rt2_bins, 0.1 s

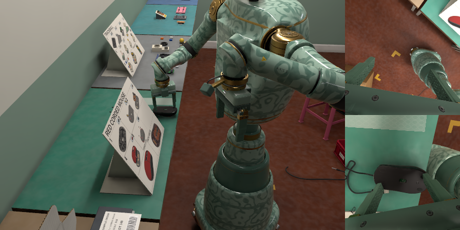R 325 -232 54, -8 -1 -100, -99 7 8, 82. L 339 441 377, 0 0 -100, 0 -100 0, 110. Base. Camera 724 1137 903, -26 -81 -53, -95 31 -1

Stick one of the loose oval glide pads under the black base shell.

0 128 128 126 128 128 128 65 128 128 128 128 128 128 0 128 128 128
